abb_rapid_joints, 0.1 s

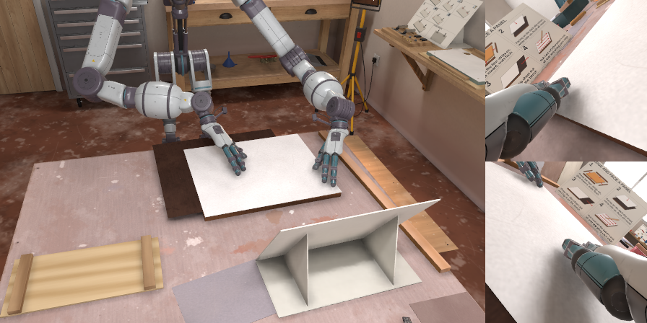R joints 57 27 -77 103 -1 -66 60, 638 61 740, 22 -6 -97, 92 34 19, 36, tips 72 128 92, 38 178 118, 7 191 124. L joints 37 36 -9 75 60 -48 -41, 777 453 743, 21 3 -98, -86 48 -17, 35, tips 72 -128 92, 37 -177 119, 5 -190 125. Torso joints 512. Base. Camera 1921 -186 1678, -79 20 -57, 23 97 2
T_ROB_R: MoveAbsJ [57.0,26.6,-76.8,102.7,-1.1,-65.8,60.3], vmax, fine, tool0;
T_ROB_R: g_MoveTo 36.3;
T_ROB_R: Set_thumb [71.9,128.0,91.6];
T_ROB_R: Set_index [37.8,178.5,117.8];
T_ROB_R: Set_middle [6.5,191.0,124.2];
T_ROB_L: MoveAbsJ [36.6,36.3,-9.5,75.4,59.7,-47.8,-40.7], vmax, fine, tool0;
T_ROB_L: g_MoveTo 35.2;
T_ROB_L: Set_thumb [72.3,-127.9,91.7];
T_ROB_L: Set_index [36.8,-177.4,119.1];
T_ROB_L: Set_middle [5.4,-189.6,125.5];
Set_torso [511.9];
Set_base [0.0,0.0,0.0];

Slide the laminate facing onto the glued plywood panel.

T_ROB_R: MoveAbsJ [57.9,26.1,-77.0,101.7,2.3,-66.9,58.5], vmax, fine, tool0;
T_ROB_R: g_MoveTo 21.3;
T_ROB_R: Set_index [38.8,171.7,125.4];
T_ROB_R: Set_middle [6.5,182.0,134.2];
T_ROB_L: MoveAbsJ [37.5,36.4,-10.5,74.4,58.4,-49.4,-39.8], vmax, fine, tool0;
T_ROB_L: g_MoveTo 20.7;
T_ROB_L: Set_thumb [72.7,-127.8,91.9];
T_ROB_L: Set_index [38.8,-173.4,124.1];
T_ROB_L: Set_middle [7.0,-182.1,133.2];
Set_torso [510.8];
Set_base [0.1,0.0,0.0];
